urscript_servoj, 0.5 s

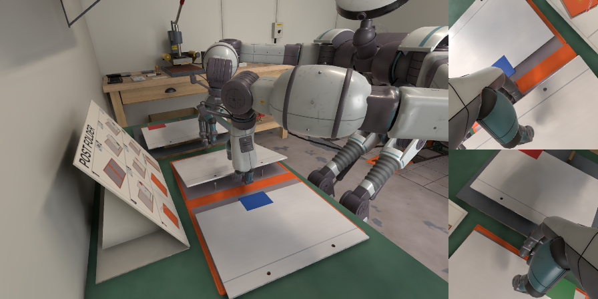R joints 132 43 -96 106 -96 84 -24, 769 -108 65, 17 57 -80, 6 -82 -57, 35, tips 22 27 153, 30 88 155, 6 77 152. L joints 124 40 -86 93 97 -91 137, 772 86 58, -15 -68 -72, -4 -72 69, 38, tips 22 -27 153, 30 -83 154, 6 -89 155. Torso joints 286. Base. Camera 1053 632 434, -37 -81 -46, -90 44 -5
servoj([2.3036, 0.7528, -1.6805, 1.8507, -1.6746, 1.4717, -0.4125]) # right
rq_move(180) # right
set_thumb([0.022, 0.027, 0.153]) # right
set_index([0.030, 0.088, 0.155]) # right
set_middle([0.006, 0.077, 0.152]) # right
servoj([2.1598, 0.6894, -1.5025, 1.6253, 1.6885, -1.5912, 2.3835]) # left
rq_move(173) # left
set_thumb([0.022, -0.027, 0.153]) # left
set_index([0.030, -0.083, 0.154]) # left
set_middle([0.006, -0.089, 0.155]) # left
set_torso([0.286])
set_base([0.000, 0.000, 0.0000])

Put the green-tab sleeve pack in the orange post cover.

servoj([2.3063, 0.7527, -1.6774, 1.8486, -1.6690, 1.4752, -0.4147]) # right
rq_move(169) # right
set_index([0.031, 0.088, 0.155]) # right
set_middle([0.006, 0.088, 0.154]) # right
servoj([2.1718, 0.6901, -1.5114, 1.6249, 1.6977, -1.5900, 2.3825]) # left
rq_move(169) # left
set_index([0.029, -0.087, 0.154]) # left
set_middle([0.006, -0.089, 0.154]) # left
set_torso([0.287])
set_base([0.000, 0.000, -0.0001])
